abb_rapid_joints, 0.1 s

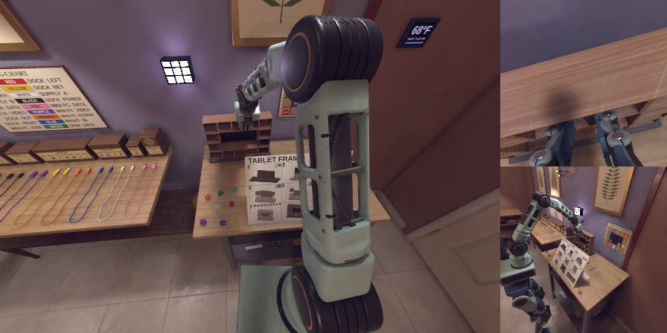R joints -11 32 8 93 -22 23 26, 687 179 233, 55 9 -83, 16 -99 0, 25. Torso joints 421. Base. Camera -1 137 706, 67 2 -74, 3 -100 0
MoveAbsJ [-11.1,31.9,8.2,92.7,-22.3,23.3,25.5], vmax, fine, tool0;
g_MoveTo 24.7;
Set_torso [421.1];
Set_base [0.0,0.0,0.0];

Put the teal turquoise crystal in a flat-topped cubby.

MoveAbsJ [-10.9,29.6,8.6,94.2,-21.9,24.1,25.4], vmax, fine, tool0;
